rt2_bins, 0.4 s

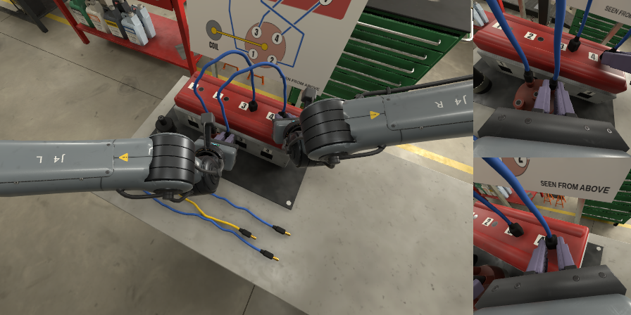R 547 -201 158, 78 -8 -62, -11 -99 0, 22. L 517 -35 146, 71 -35 -61, -44 -90 0, 14. Base. Head -10 64. Camera 221 -11 637, 43 -8 -90, -17 -98 0

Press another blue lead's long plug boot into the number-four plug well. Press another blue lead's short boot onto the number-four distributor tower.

0 128 128 127 128 128 128 166 128 127 127 128 128 127 176 128 128 128 128 128
